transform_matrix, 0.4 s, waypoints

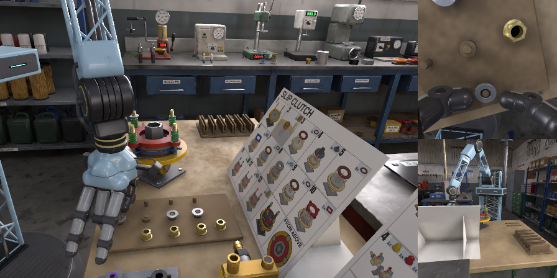R 663 -113 868, -1 1 -100, 8 -100 -1, 27, tips 0 -27 158, 30 124 157, 0 23 160, -30 124 157. Base. Camera 991 -570 1308, -24 88 -41, 96 28 4
matrix: 0.997 0.077 -0.008 0.663 0.077 -0.997 0.007 -0.113 -0.007 -0.008 -1.000 0.868; gripper: 0.027; thumb: 0.000 -0.027 0.158; index: 0.030 0.124 0.157; middle: 0.000 0.023 0.160; ring: -0.030 0.124 0.157
base: 0.000 0.000 0.000

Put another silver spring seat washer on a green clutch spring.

matrix: 0.997 0.077 -0.005 0.663 0.077 -0.997 0.005 -0.113 -0.005 -0.005 -1.000 0.860; gripper: 0.015; thumb: 0.000 -0.023 0.158; middle: 0.000 0.015 0.160
